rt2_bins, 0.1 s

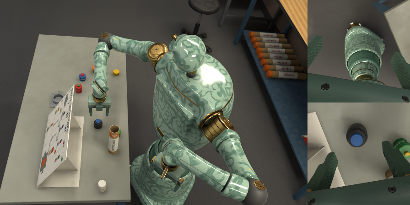R 374 -258 115, 1 1 -100, -91 40 -1, 72. L 343 287 328, 0 0 -100, 36 -93 0, 110. Base. Camera 785 649 1409, -42 -50 -76, -85 50 15

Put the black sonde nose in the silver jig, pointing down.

0 128 126 122 129 129 124 88 128 128 128 128 128 128 0 128 128 128
